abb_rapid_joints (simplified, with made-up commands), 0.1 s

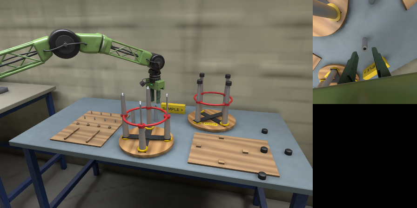R joints 4 69 42 0 68 -17, 1164 -72 117, 0 1 -100, -23 97 1, 38. Torso joints 655. Base. Camera 576 -1110 584, 46 81 -37, 86 -50 -2
MoveAbsJ [3.8,69.4,42.2,0.3,68.5,-17.2], v10, fine, tool0;
g_MoveTo 37.9;
Set_torso [655.0];
Set_base [0.0,0.0,0.0];

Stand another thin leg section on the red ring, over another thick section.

MoveAbsJ [3.8,70.0,42.5,0.3,67.7,-17.3], v50, fine, tool0;
Set_base [-0.1,0.0,0.0];
